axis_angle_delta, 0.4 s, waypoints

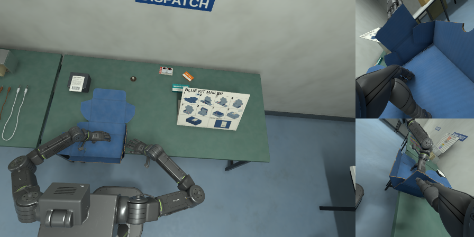R 380 -179 907, 1 1 -100, 45 89 1, 23, tips 46 87 63, 23 120 81, 3 125 91, -15 121 82, -34 103 71. L 456 71 813, 2 -3 -100, -22 97 -3, 81, tips 13 9 103, 17 -89 104, 4 -89 105, -11 -91 102, -23 -88 86. Base. Camera 96 -260 2227, 36 -10 -93, 3 -99 12

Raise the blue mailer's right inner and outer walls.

right position: 1.3 7.5 -2.3; rotation: 0.14 -0.07 0.99 7.2; gripper: 2.4; thumb: 0.1 0.0 0.0; index: 0.0 0.1 -0.1; middle: 0.0 0.3 -0.4; little: 0.0 0.1 0.0
left position: -0.1 0.1 -1.2; rotation: -0.28 0.82 -0.51 0.5; thumb: -0.1 -0.2 0.0; index: 0.0 0.0 0.0; middle: 0.0 -0.3 0.0; ring: 0.0 0.0 0.0; little: -0.1 0.0 0.0
base: 0.0 0.0 0.0
